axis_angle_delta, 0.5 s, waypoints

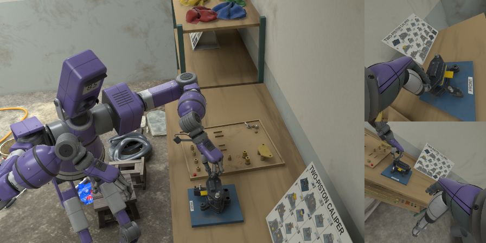R 481 -55 1089, 0 1 -100, 67 74 1, 96, tips 15 -12 123, 21 106 124, 4 106 125, -13 107 122. L 481 354 941, 6 2 -100, -98 -20 -6, 1, tips 19 -39 124, 23 -52 124, 5 -58 124, -10 -40 59. Base. Camera 1479 -371 2014, -71 43 -55, 56 83 -7

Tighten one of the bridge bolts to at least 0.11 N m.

right position: 0.0 0.0 0.0; rotation: -0.99 0.07 -0.15 0.1
left position: 0.1 0.3 0.1; rotation: -0.02 0.00 -1.00 32.5; gripper: 0.0; thumb: -0.5 -2.0 -0.9; index: -0.2 0.7 -0.3; middle: 0.0 0.8 -0.4; ring: 0.0 -0.1 -0.3
